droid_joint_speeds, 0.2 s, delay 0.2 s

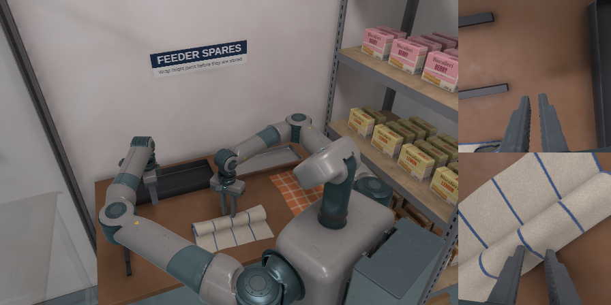R joints 93 25 -93 112 -89 87 -26, 529 -54 55, 0 0 -100, 92 38 0, 29. L joints 94 22 -87 68 92 -95 -67, 739 152 113, 0 0 -100, 92 -39 0, 12. Torso joints 657. Base. Camera -245 558 1024, 64 -52 -57, -65 -76 -4

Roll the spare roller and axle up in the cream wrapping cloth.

[0.08, -0.12, -0.02, 0.27, 0.06, -0.03, 0.38, 0.77, 0.03, -0.01, 0.01, -0.01, 0.02, -0.03, -0.01, 0.90, -0.023, 0.000, 0.000, 0.00]
